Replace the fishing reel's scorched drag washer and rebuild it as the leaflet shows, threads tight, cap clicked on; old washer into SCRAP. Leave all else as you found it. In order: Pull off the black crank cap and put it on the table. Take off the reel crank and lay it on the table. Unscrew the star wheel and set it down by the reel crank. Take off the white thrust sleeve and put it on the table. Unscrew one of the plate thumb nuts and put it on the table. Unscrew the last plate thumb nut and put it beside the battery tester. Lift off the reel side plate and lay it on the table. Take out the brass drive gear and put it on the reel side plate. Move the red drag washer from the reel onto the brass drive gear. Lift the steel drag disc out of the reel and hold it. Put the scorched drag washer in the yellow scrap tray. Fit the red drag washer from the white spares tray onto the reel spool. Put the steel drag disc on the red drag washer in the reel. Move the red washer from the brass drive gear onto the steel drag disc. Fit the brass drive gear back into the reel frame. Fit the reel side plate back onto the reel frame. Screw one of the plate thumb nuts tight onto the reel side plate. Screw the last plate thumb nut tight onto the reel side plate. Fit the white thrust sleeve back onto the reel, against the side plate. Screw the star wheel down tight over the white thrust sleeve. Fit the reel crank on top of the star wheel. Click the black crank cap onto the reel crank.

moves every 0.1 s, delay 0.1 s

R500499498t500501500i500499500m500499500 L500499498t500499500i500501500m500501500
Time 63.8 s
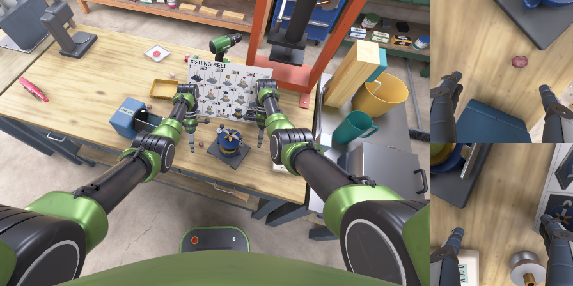C563 R554716379500600500497500600126t500425646i512574647m488574647e556630315 L475716372500600500503500400126t500575645i512426647m488426647e460630309

R499498499501502499500t500509500i500491500m500491500 L500494505503499500500t500495500i500505500m500505500
R498497502502506497500t500512500i500488500m500488500 L502486515507497500500t500495500i500505500m500505500
R497496504504512494500t500511499i500489499m500489499 L504476525512494499500t500495500i500505500m500505500
R496494507506517492500t500510499i500490499m500490499 L507469531516491496500t500495500i500504500m500504500
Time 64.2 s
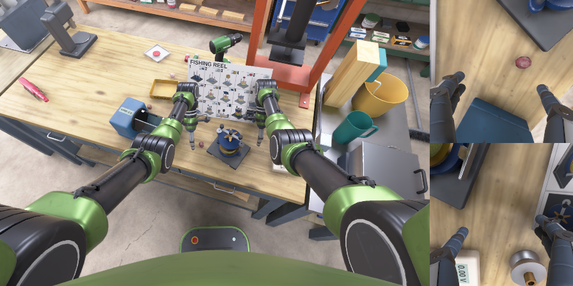C563 R553715380503600501502499600108t500437646i512562647m488562647e555630314 L476713376500600506506506400121t500570646i512432647m488432647e460631309

R494492507506521491500t500511500i500489500m500489500 L510467528517489491500t500495500i500504500m500504500
R492490507507524492500t500512500i500488500m500488500 L512470519516487486500t500490502i500507501m500507501
R491488507506525494500t500512500i500488500m500488500 L513478505512488481500t500499500i500502500m500502500
R489486506506526496500t500512500i500488500m500488500 L514485494509489478500t500491501i500507501m500507501
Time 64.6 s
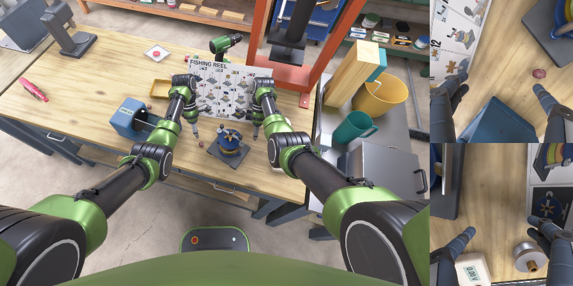C563 R552713382512599506525491596081t500450645i512548647m488548647e554632312 L480704384510597523520521404107t500562647i512438647m488438647e457636302

R487484506505526497500t500512500i500488500m500488500 L514490485506491476500t500503499i500498499m500498499
R485482504504526499500t500512500i500488500m500488500 L514493479504492475500
R483480503503527500500t500512500i500488500m500488500 L513495474502493474500
R481478502503527502500t500512500i500488500m500488500 L512496470502494473500
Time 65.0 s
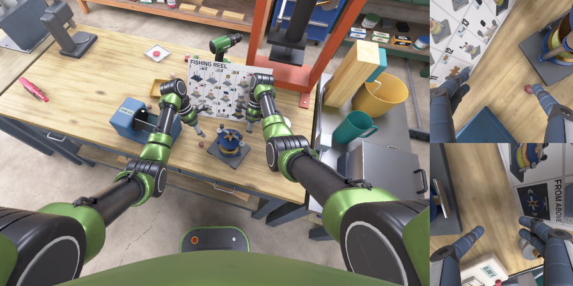C563 R547708385517598507551485585052t500465646i512534647m488534647e553633310 L485701379532590530534519408111t500564646i512437647m488437647e452644292

R478474501502527503500t500512500i500488500m500488500 L511495468502494473500
R476471500501526505500t500504499i500497499m500497499 L510494467502494473500
R473467499500526507500t500516495i500488497m500488497 L508493466503493474500
R470463497500526508500t500502500i500498500m500498500 L507492465504493474500
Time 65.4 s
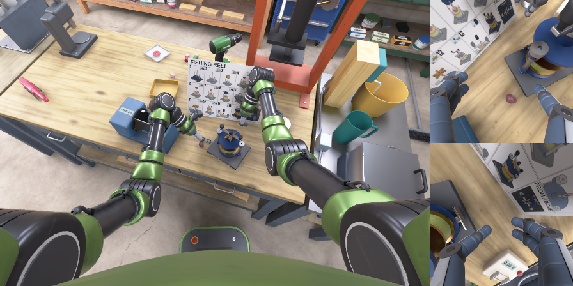C563 R540700385514599504573487567030t500477644i512524646m488524646e553635308 L489699370553577535545510411112t500565646i512436646m488436646e449650279

R466457495499525509500t500513496i500490498m500490498 L503491465505492475500
R461451491498524510500t500496502i500501501m500501501 L500490465506490475500
R458446487497523510500t500507499i500494499m500494499 L496491467509489479500
R456442483497521509500t500494503i500503502m500503502 L491494470511488484500
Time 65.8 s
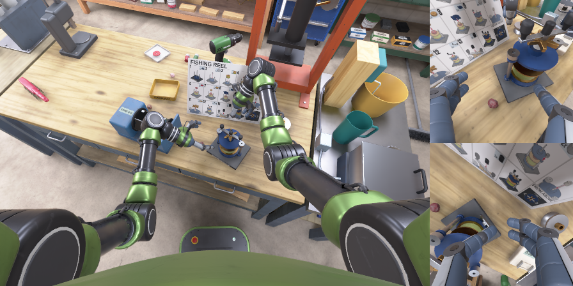C563 R530688384506600501588494547019t500483643i512518645m488518645e552637306 L490697361566561544553502415112t500565646i512436646m488436646e447654267

R455441479497519507500 L489497477512489490500
R455441475498517506500 L489500484510490496500
R457444473499515503500 L492501491507493499500
R460448472501513501500i500501500m500501500 L495501495
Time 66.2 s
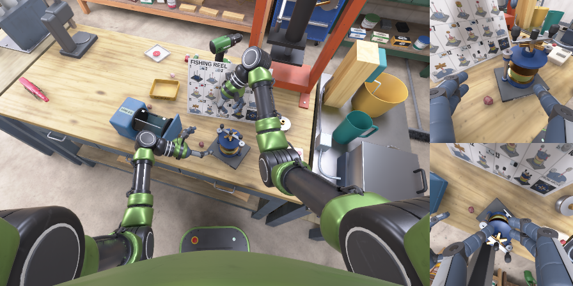C563 R516670378499600498596502528025t500479646i512520647m488520647e549639303 L487695355566548558563506423112t500565646i512436646m488436646e447656252

R465457474501511499500
R473467478502509498500
R482478484
hold
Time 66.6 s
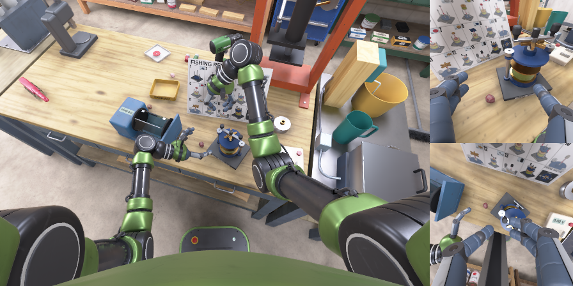C563 R505656370500600500599500516026t500478646i512521647m488521647e544641300 L486696354565547560565508424112t500565646i512436646m488436646e448657248

hold
hold
hold
hold
hold
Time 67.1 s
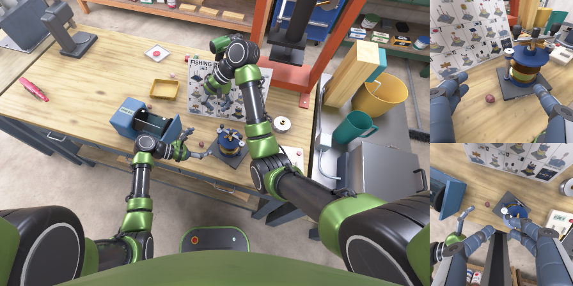C563 R504655369500600500599500515026t500478646i512521647m488521647e543641299 L486696354565547560565508424112t500565646i512436646m488436646e448657248

R500499498
L501499498
hold
R501499498
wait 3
B500499501
B498492506
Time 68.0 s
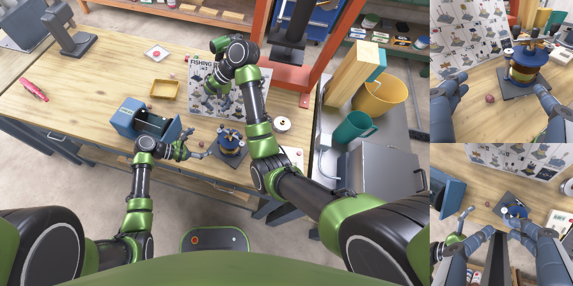C563 R504654369500600500599500515026t500478646i512521647m488521647e543641299 L486696354565547560565508424112t500565646i512436646m488436646e448657248

B494479514
B490465524
B486453531
B484445536
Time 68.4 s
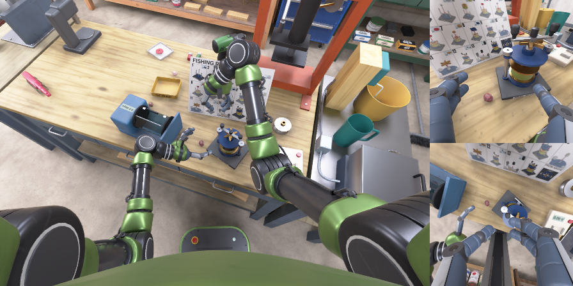C563 R506655368501600500599499515026t500478646i512521647m488521647e549641297 L488696353565547560565507424112t500565646i512436646m488436646e453656245

B484440539
B485441540
B486445538
L497501503500500500500 B487453533
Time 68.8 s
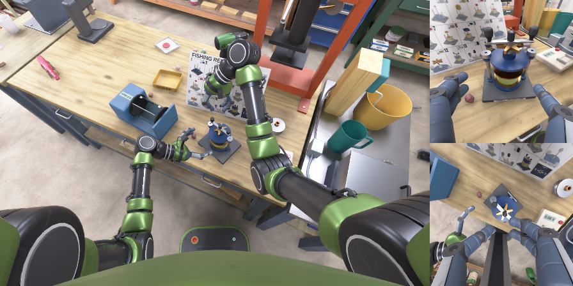C562 R504654369500600500599500515026t500478646i512521647m488521647e543641300 L486696354565547560565508424112t500565646i512436646m488436646e449657248

B490463525
B493477516
B497490507
hold
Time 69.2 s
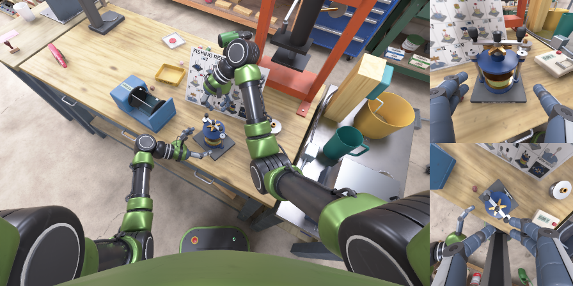C563 R503654369500600500599500516026t500478646i512521647m488521647e541641300 L485696354564547560565508424112t500565646i512436646m488436646e445657249

L496500499
hold
hold
hold
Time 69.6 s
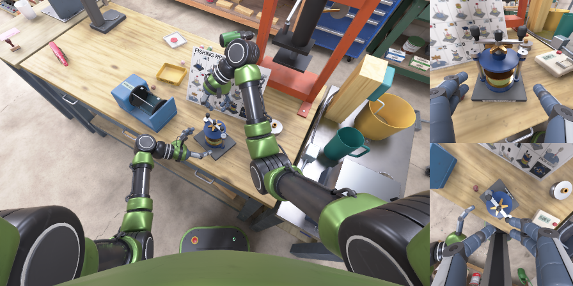C563 R505655369500600500599500515026t500478646i512521647m488521647e545641299 L487696354565547560565508424112t500565646i512436646m488436646e449657248

hold
hold
hold
hold
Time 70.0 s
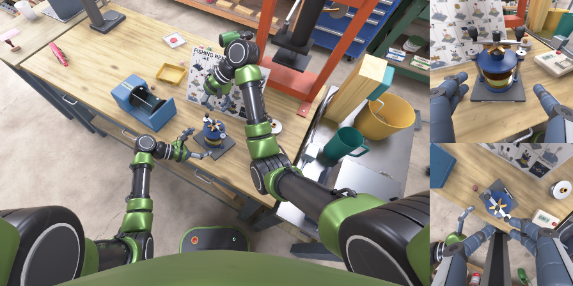C563 R504654369500600500599500515026t500478646i512521647m488521647e543641299 L486696354565547560565508424112t500565646i512436646m488436646e447657248

R497513501500500499500 L502507504
R495526502 L507514508500501500500
R493541503500500498500 L512525515
R493549504501500497500 L514533518
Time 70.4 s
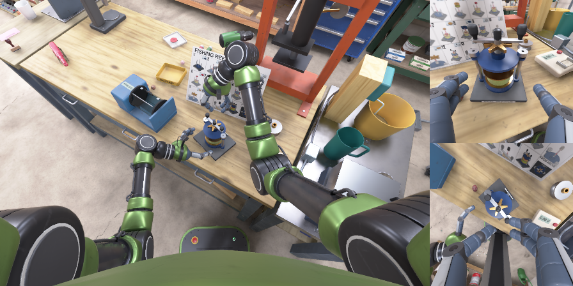C563 R503659369501600500599499516026t500478646i512521647m488521647e543642298 L488698355565547560564508424112t500565646i512436646m488436646e448656251

R494546503 L512537516500501500500
R496537502 L508536511
R498523500 L504530506
L502523502
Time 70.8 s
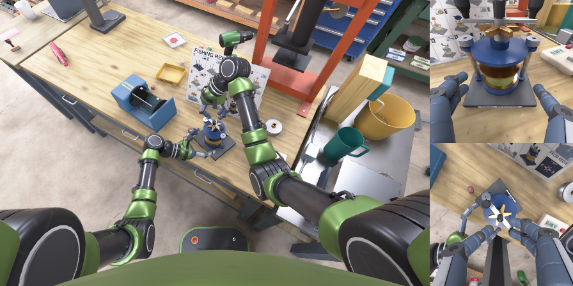C563 R501672370503600500599497515026t500478646i512521647m488521647e543643295 L491708360566547559564508423112t500565646i512436646m488436646e447656257

L501514499
L501507499
hold
hold
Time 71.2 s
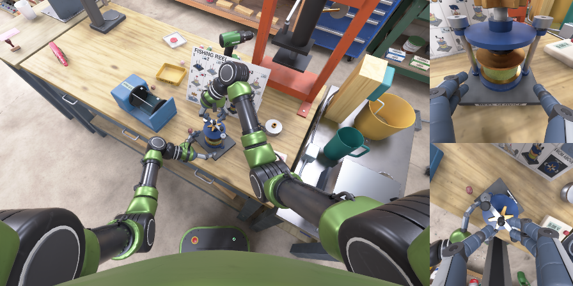C563 R501675371503600501599497515026t500478646i512521647m488521647e543644294 L491714361566547559564508423112t500565646i512436646m488436646e447655261

hold
hold
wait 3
R500508499 L499505499
R499516499 L498509499501501501500
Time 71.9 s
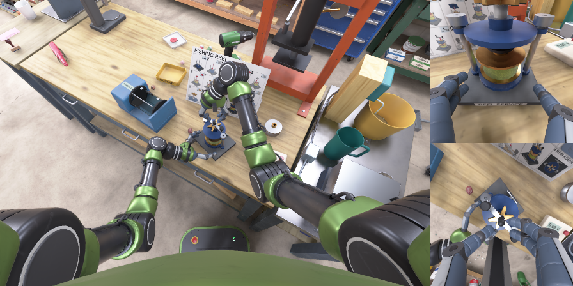C563 R501675371503600501599497515026t500478646i512521647m488521647e543644294 L491715361566547559564508423112t500565646i512436646m488436646e447655261

R499521498 L497512498
R499519498 L497510497
R500513498500501500500 L497509496500500500500
L497508496
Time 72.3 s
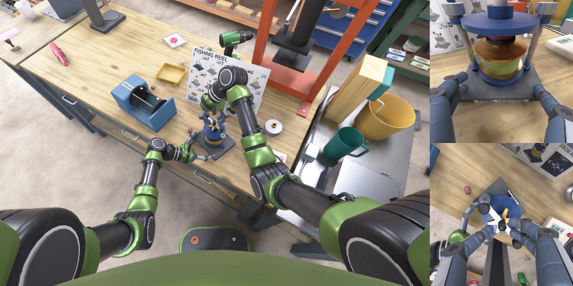C563 R501681370503600500599497515026t500478646i512521647m488521647e543645293 L490718360566547559563509423112t500565646i512436646m488436646e447655262

L496509496
L496510495
R500500500 L497510495
hold
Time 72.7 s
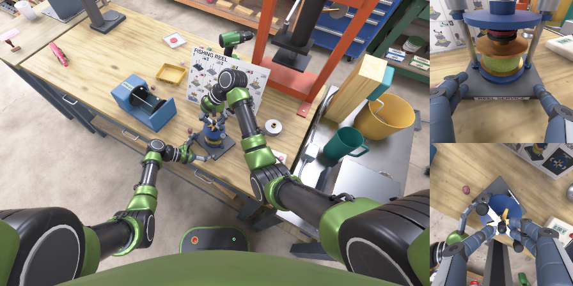C563 R501682371503600501599497515026t500478646i512521647m488521647e543645293 L489719361566545559564507423112t500565646i512436646m488436646e446655263

L498510496
hold
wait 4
R498500501
hold
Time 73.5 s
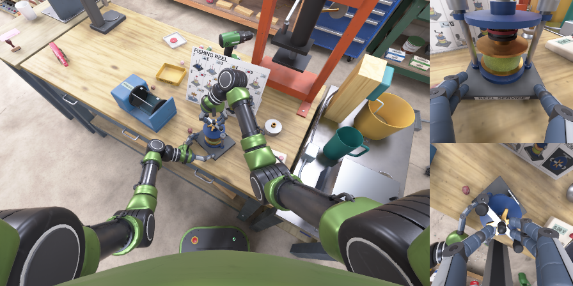C562 R501682371503600501599497515026t500478646i512521647m488521647e543645294 L489719361567545560564507423112t500565646i512436646m488436646e446655264

L498510495
Lm500499501
Lt500499500
hold
hold
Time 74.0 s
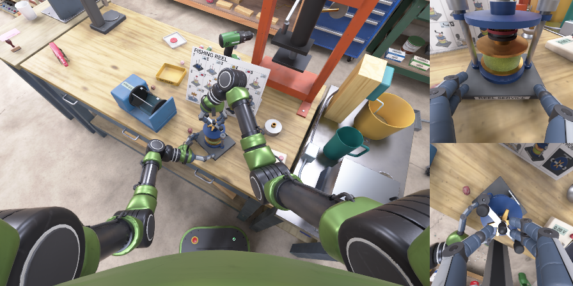C562 R500682371503600501599497515026t500478646i512521647m488521647e543644294 L489719361567545560564508423112t500565645i512436646m488436647e446655264

Rt500505500i500495500m500495500
hold
R500501500t500506500i500494500m500494500 Lm500499499
Rt500506500i500494500m500494500
Rt500506500i500494500m500494500
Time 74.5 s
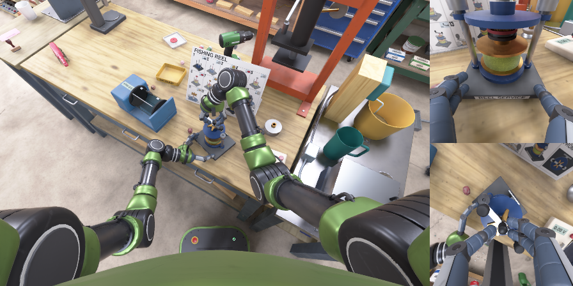C562 R500682371503600501599497515017t500483646i512516647m488516647e543644294 L489719361567545560563508423112t500565645i512436646m488436647e446655264

Rt500506500i500494500m500494500
Rt500501500i500494500m500494500
R499499499i500494499m500499499
R499498500t500505498i500498499m500497498
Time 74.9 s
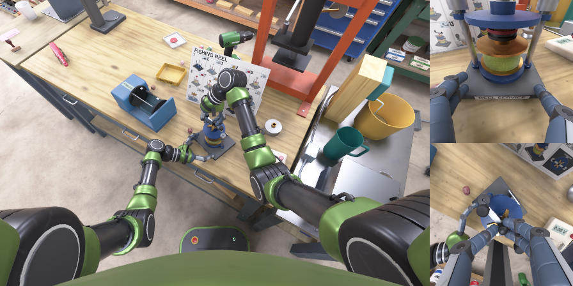C562 R500682371503600501599497515007t500486646i512509647m488511647e543644294 L489719361567545559563507423112t500565645i512436646m488436647e446655264

R499496500t500511496i500495497m500493497
R499494500t500513495i500494497m500491497
R499492500i500492497
R500491500t500512494i500491496m500490496
R500490500t500513494i500490496
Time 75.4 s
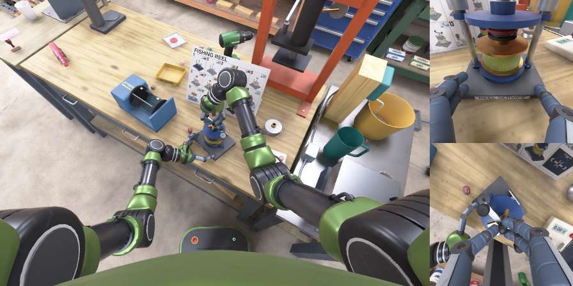C563 R500682371504600500599497515005t500489646i512510647m488511647e543644294 L489718361567545559563508423113t500566645i512436646m488436647e446655263

Rt500514493i500490495m500489495 Lm500498500
Rt500513494i500490495
Lt500499501
Rt500508497i500492497m500493497
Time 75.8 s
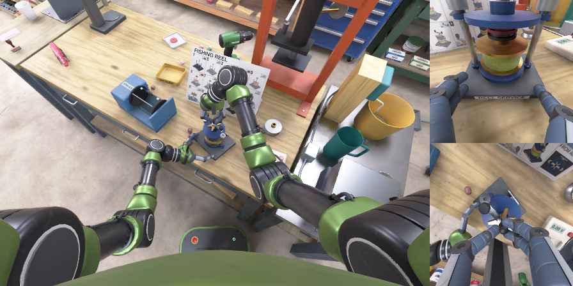C562 R500679371503600501599497515003t500490645i512510647m488510647e543644295 L489719361567545559563507423112t500565645i512436646m488436647e446655264

hold
Rm500492497
hold
hold
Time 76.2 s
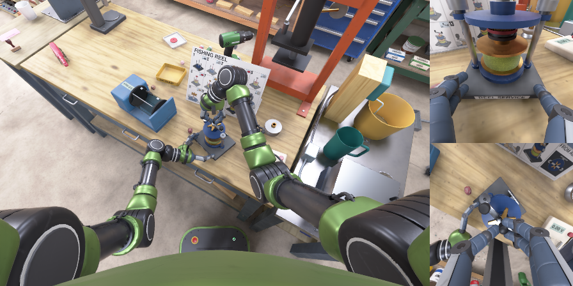C562 R500679371503600501599497515004t500490645i512510647m488510647e543644295 L489719361567545559563507423112t500565646i512436646m488436647e446655264

Lt500499500
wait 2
R501489498500501500500 Lm500499499
R504479495500502500500
R514476482500505500500
R526482468500508499500
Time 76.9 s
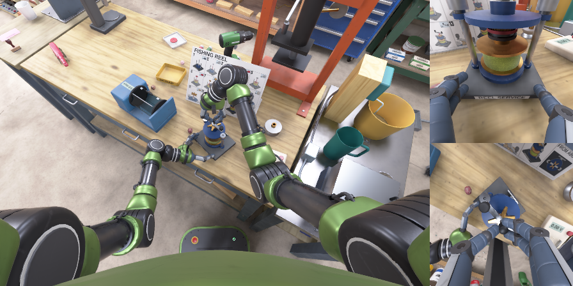C563 R501676371503600501599497513004t500490645i512510647m488510647e543645294 L489719361567545559563507423113t500565645i512436646m488436646e446655264

R536495455500511499500 Lm500499500
R541506448500512500500t500510496i500491496m500491496
R542517446499513500500t500511496i500490496m500490496
R542523446499513500500t500512495i500489495m500489495
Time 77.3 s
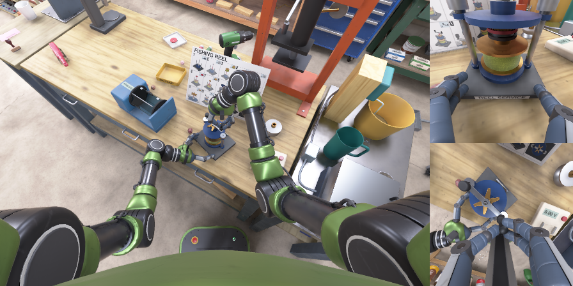C562 R512674358503600501600497502003t500490645i512510647m488510647e550652279 L489719361567545559563507423112t500565645i512436646m488436646e446655264

R541529448499513499500 Lm500500501
R539534449500513499500t500510496i500490496m500491496
R537540453500513499500t500508497i500492497m500493497
R534546456500513500500
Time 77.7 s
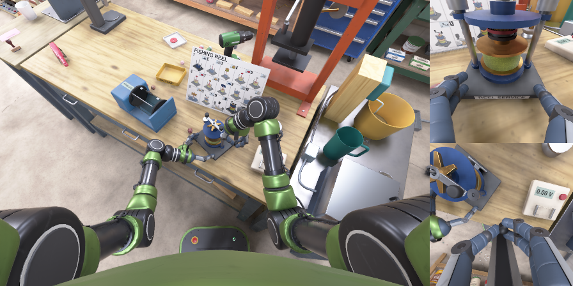C562 R525683342503600500599496488003t500490645i512509646m488510646e556656258 L489719361567545559563507423112t500565645i512436646m488436647e446655264

R529553462500513500500
R524559468500513500500
R518563476500512499500
R513564483500512499500 Lm500501500
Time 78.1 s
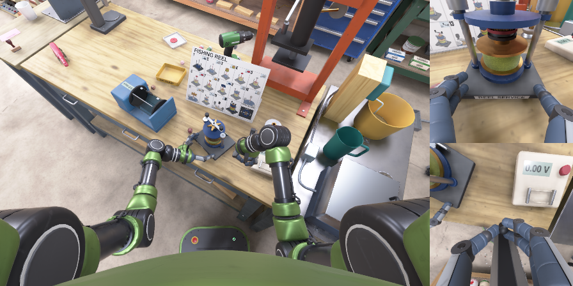C562 R534697331503600499597497476004t500489645i512510647m488510647e558656244 L489719361567545559564507423112t500565646i512436646m488435647e446655264

R508559490500510499500t500509496i500491496m500492497
R504551494500507500500t500510496i500490496m500491497
R501538498500504500500t500512495i500489495m500490496
R500526499m500489496
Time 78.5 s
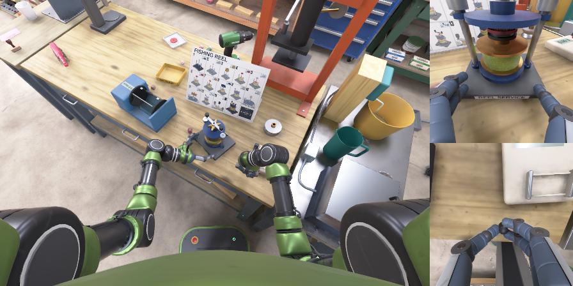C562 R537718327503600498593496465003t500490645i512509646m488510647e559656236 L489719361567545559563507423112t500565645i512436646m488436647e446655264

R499515500t500508497i500492497m500492497
hold
R499503500m500493497
hold
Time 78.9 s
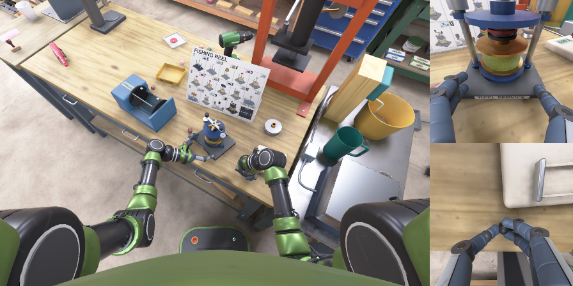C562 R537723327503600498593496464004t500489646i512509647m488510647e559656236 L489719361567545559563507423112t500565645i512436646m488436647e446655264

hold
Rt500496498i500499500m500504499
Ri500499500 Lm500502500
Rt500496498i500499500m500504499
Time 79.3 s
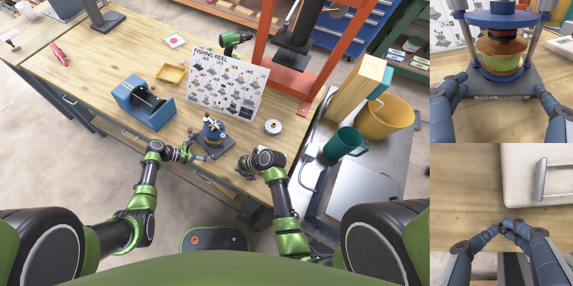C562 R537723327503600498593496464006t500487645i512510647m488511646e559656236 L489719361567545559563507423112t500565645i512436646m488436647e446655264

Rt500495499m500504499
Rt500492500m500506500 Lm500502501
Rt500492502i500501500m500507501
Rt500496502i500501500m500508501
